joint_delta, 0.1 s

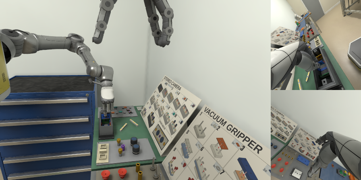R joints 82 85 -41 98 -93 92 -146, 570 -335 499, 0 0 -100, 100 0 0, 104, tips 9 -10 133, 25 112 135, 7 113 135, -11 113 131. L joints 68 68 -87 122 92 -34 -25, 528 170 80, 1 0 -100, -9 100 0, 0, tips 17 -42 135, 18 -55 136, 7 -48 70, -11 -45 63. Torso joints 791. Base. Camera 516 -672 509, 19 93 -32, 98 -19 4

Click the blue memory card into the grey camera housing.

R500500500500500500500500 L504491504481544478460500t502491497i500504499m500500500r500501500 B500500500
